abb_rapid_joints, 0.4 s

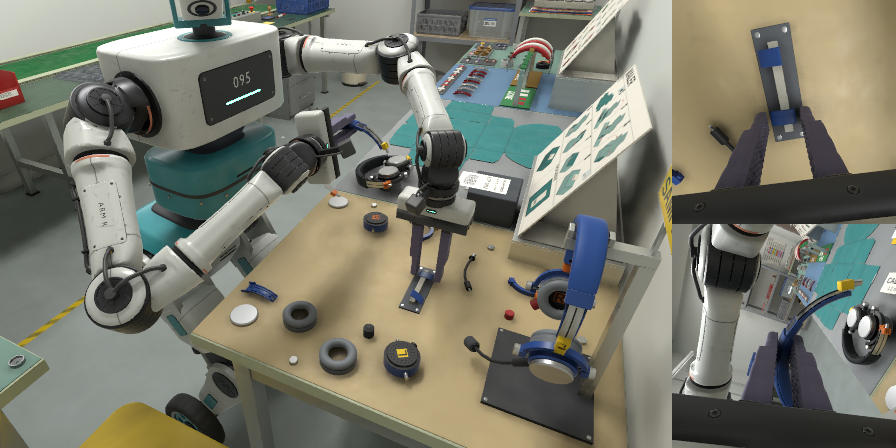R joints 46 34 -55 124 -76 35 -140, 317 118 251, -11 99 -6, 21 -4 -98, 15. L joints 96 6 -111 63 -76 75 -33, 546 28 24, 0 0 -100, -100 -5 0, 37. Torso joints 287. Base. Camera 746 -636 592, -43 71 -56, 86 52 -1
T_ROB_R: MoveAbsJ [45.9,33.6,-55.1,124.4,-75.5,35.4,-139.6], vmax, fine, tool0;
T_ROB_R: g_MoveTo 14.9;
T_ROB_L: MoveAbsJ [95.7,5.7,-110.6,62.9,-75.5,74.8,-32.7], vmax, fine, tool0;
T_ROB_L: g_MoveTo 36.7;
Set_torso [287.1];
Set_base [0.0,0.0,0.0];

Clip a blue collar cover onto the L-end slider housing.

T_ROB_R: g_MoveTo 0.0;
T_ROB_L: MoveAbsJ [95.6,5.6,-110.6,62.6,-75.5,74.9,-32.8], vmax, fine, tool0;
T_ROB_L: g_MoveTo 0.0;
